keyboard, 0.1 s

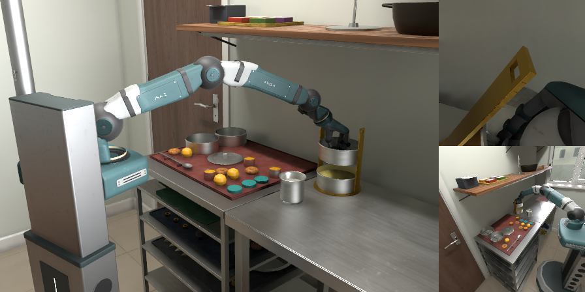R 404 507 1431, 3 100 8, 98 -5 20, 0, tips 15 41 123, 22 50 124, 5 55 124. Base. Camera 636, -1 32 95, 100 2 0

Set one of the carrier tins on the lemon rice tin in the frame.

> d1 f6 i1 e2
